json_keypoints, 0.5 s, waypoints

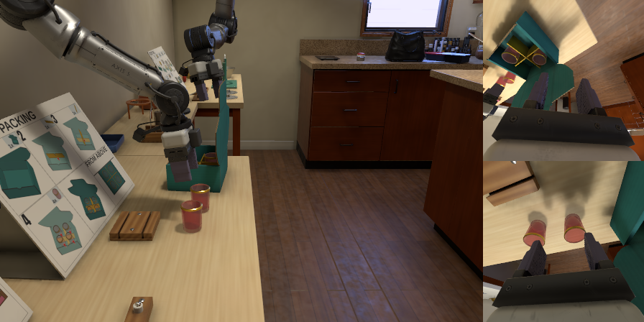R 223 -310 914, 15 7 -99, -41 91 0, 66. L 77 25 1020, 28 -6 -96, 36 93 5, 49. Base. Camera 753 -1000 1256, -45 82 -35, 87 49 1
{"right": {"points": [204.9, -317.9, 1032.9, 240.3, -349.3, 914.5, 205.0, -270.5, 914.5]}, "left": {"points": [43.3, 32.4, 1135.5, 88.9, 57.7, 1022.0, 64.2, -6.9, 1018.8]}, "base": [0.0, 0.0, 0.000]}

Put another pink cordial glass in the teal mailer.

{"right": {"points": [242.8, -379.1, 1034.4, 284.8, -407.4, 917.3, 249.6, -328.6, 917.5]}, "left": {"points": [43.6, 31.6, 1135.5, 89.2, 56.9, 1022.0, 64.5, -7.7, 1018.7]}, "base": [0.1, -0.6, 0.001]}
